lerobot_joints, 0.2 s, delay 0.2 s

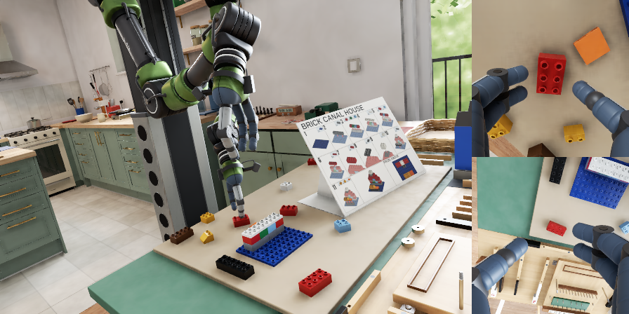R joints 4 21 95 -37 -97 -124, 600 -320 316, 0 0 -100, -33 94 0, 45, tips 0 -32 145, 12 30 146, -12 31 146. L joints -55 2 78 -18 -43 -152, 359 -134 62, 0 0 -100, 81 -59 0, 45, tips 0 32 145, 12 -30 147, -12 -31 147. Torso joints 813. Base. Camera 1059 -767 467, -71 66 -25, 71 69 -17
{"right_j1.pos": 3.6, "right_j2.pos": 21.4, "right_j3.pos": 95.5, "right_j4.pos": -36.7, "right_j5.pos": -96.7, "right_j6.pos": -124.2, "right_grip.pos": 36, "right_thumb_x.pos": 0.0, "right_thumb_y.pos": -32.0, "right_thumb_z.pos": 145.4, "right_index_x.pos": 11.5, "right_index_y.pos": 30.3, "right_index_z.pos": 146.1, "right_middle_x.pos": -11.5, "right_middle_y.pos": 30.8, "right_middle_z.pos": 146.3, "left_j1.pos": -55.0, "left_j2.pos": 2.2, "left_j3.pos": 78.0, "left_j4.pos": -18.2, "left_j5.pos": -43.3, "left_j6.pos": -151.8, "left_grip.pos": 36, "left_thumb_x.pos": 0.0, "left_thumb_y.pos": 31.6, "left_thumb_z.pos": 145.3, "left_index_x.pos": 11.5, "left_index_y.pos": -30.3, "left_index_z.pos": 146.5, "left_middle_x.pos": -11.5, "left_middle_y.pos": -30.9, "left_middle_z.pos": 146.6, "t1.pos": 812.9, "forward.pos": 0.0, "left.pos": 0.0, "turn_left.pos": 0.0}

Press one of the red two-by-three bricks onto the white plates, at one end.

{"right_j1.pos": 3.6, "right_j2.pos": 21.3, "right_j3.pos": 95.6, "right_j4.pos": -36.7, "right_j5.pos": -96.7, "right_j6.pos": -124.2, "right_grip.pos": 36, "right_thumb_x.pos": 0.0, "right_thumb_y.pos": -31.7, "right_thumb_z.pos": 144.7, "right_index_x.pos": 11.5, "right_index_y.pos": 30.3, "right_index_z.pos": 146.1, "right_middle_x.pos": -11.5, "right_middle_y.pos": 31.0, "right_middle_z.pos": 146.3, "left_j1.pos": -54.9, "left_j2.pos": 3.5, "left_j3.pos": 70.9, "left_j4.pos": -19.9, "left_j5.pos": -37.2, "left_j6.pos": -149.5, "left_grip.pos": 36, "left_thumb_x.pos": 0.0, "left_thumb_y.pos": 31.7, "left_thumb_z.pos": 145.2, "left_index_x.pos": 11.5, "left_index_y.pos": -30.9, "left_index_z.pos": 146.3, "left_middle_x.pos": -11.5, "left_middle_y.pos": -30.8, "left_middle_z.pos": 146.2, "t1.pos": 813.0, "forward.pos": 0.0, "left.pos": 0.0, "turn_left.pos": 0.0}
